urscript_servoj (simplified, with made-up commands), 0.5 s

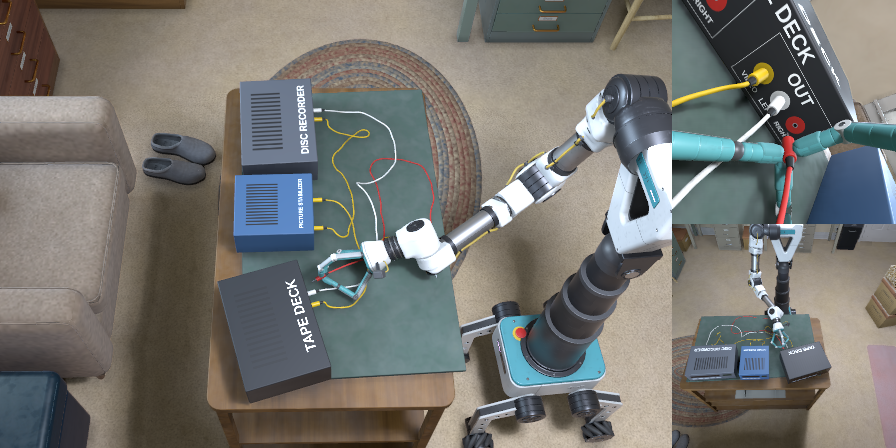R joints 11 10 -33 82 -36 -26 115, 724 -74 46, 93 15 -34, 31 -83 47, 6, tips 0 -6 165, 13 7 166, -6 3 166. Torso joints 434. Base. Camera 795 769 1785, -7 -50 -86, -99 10 2
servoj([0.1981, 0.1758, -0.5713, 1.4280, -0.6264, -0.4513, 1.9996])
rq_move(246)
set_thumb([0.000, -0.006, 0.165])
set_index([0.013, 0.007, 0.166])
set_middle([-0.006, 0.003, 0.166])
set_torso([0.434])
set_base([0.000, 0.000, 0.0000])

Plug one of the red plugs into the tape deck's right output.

servoj([0.1831, 0.0189, -0.4204, 1.3175, -0.8839, -0.3847, 2.0909])
rq_move(254)
set_thumb([0.000, -0.001, 0.163])
set_index([0.005, 0.003, 0.162])
set_middle([0.001, -0.001, 0.162])
